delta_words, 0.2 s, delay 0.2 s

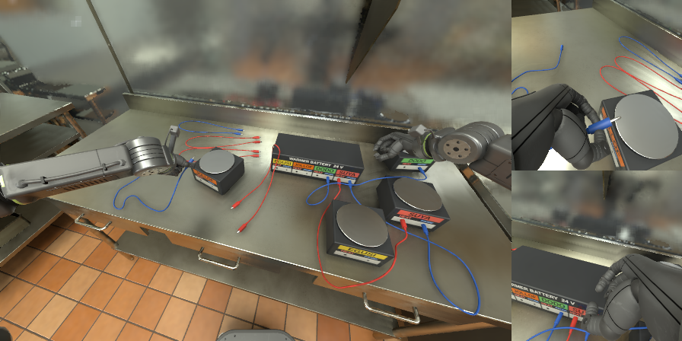R 355 356 426, -51 84 21, 34 -3 94, 8, tips 15 24 90, 15 54 92, 6 36 62, -8 34 55, -18 33 50. L -207 406 428, 56 72 42, 80 -32 -51, 2, tips 14 -28 90, 16 -46 92, 5 -37 54, -8 -35 48, -18 -35 44. Base. Head 0 45. Camera 566, 0 71 71, 100 0 0

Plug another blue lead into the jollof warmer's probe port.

R right 0 open 1t500500500i499500500m500500500r500500500l500500499 L right 13 down 44 near 14 tipnear 10 cw 2 tipleft 11 close 2t501495498i501504498m500500500r500500500l500500500 B500500500 E500500
